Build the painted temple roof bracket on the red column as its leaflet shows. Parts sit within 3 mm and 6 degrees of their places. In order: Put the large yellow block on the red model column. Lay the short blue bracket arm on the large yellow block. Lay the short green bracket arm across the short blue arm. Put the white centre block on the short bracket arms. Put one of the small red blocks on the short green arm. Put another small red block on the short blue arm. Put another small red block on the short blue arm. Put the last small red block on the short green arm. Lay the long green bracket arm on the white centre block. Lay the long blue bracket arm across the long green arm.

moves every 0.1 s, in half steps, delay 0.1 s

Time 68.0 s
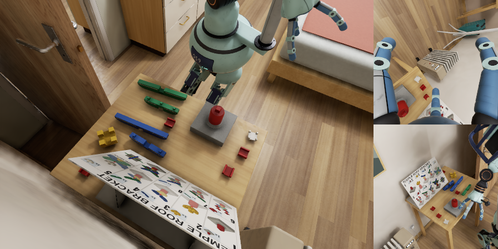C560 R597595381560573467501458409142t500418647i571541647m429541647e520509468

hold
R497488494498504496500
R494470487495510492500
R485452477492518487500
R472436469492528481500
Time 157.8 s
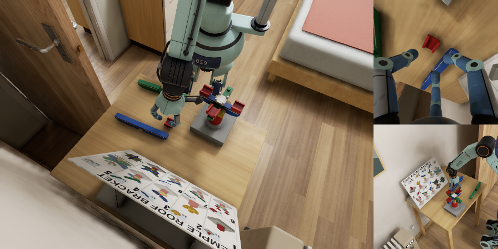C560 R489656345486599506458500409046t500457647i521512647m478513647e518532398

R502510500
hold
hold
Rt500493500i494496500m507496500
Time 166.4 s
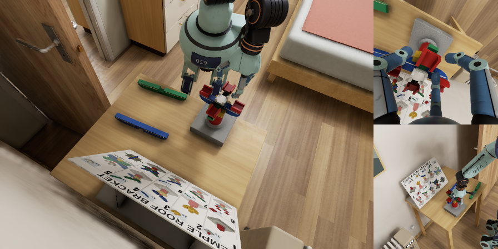C560 R545630359493599488583499444056t500449646i525514646m476514646e536511431

hold
Rt500502500
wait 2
R500498500
R498492502
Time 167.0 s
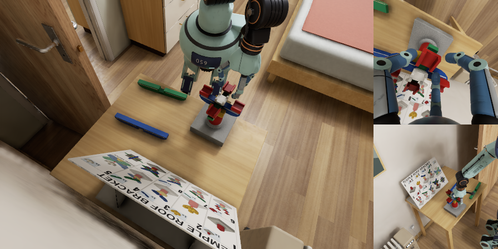C560 R545630359493599488583499444052t500455647i525514646m475515646e536511431

R498474502500502500500
R494456503500506500500
R469448514502516498500
R441450527506528497500
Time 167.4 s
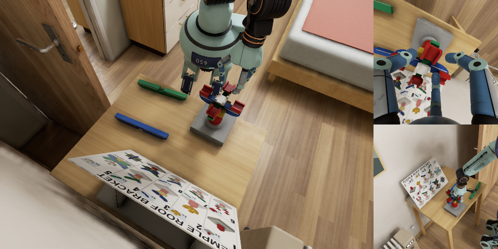C560 R544623360493599488581499441052t500455647i525514646m475515646e535510435

R412472538508542495500
R393500546509554493500
R387522549509562491500
R389538547507566489500
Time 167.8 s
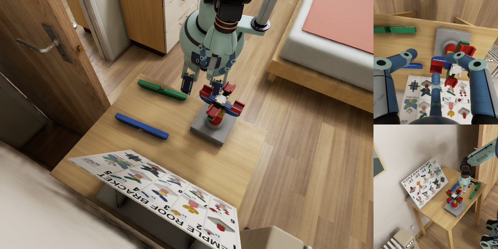C560 R524619369495600496556499417052t500455646i525514646m475515646e533508443

R391554549507570487500
R396566546505570487500
R406580541503566490500
R416590538503564490500
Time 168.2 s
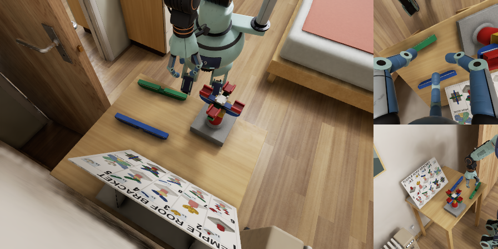C560 R501631379506600499508499400052t500455646i524514646m475515646e529509437

R433596530501556490500
R452596521499544492500
R473582513498530496500
R487566508498520500500
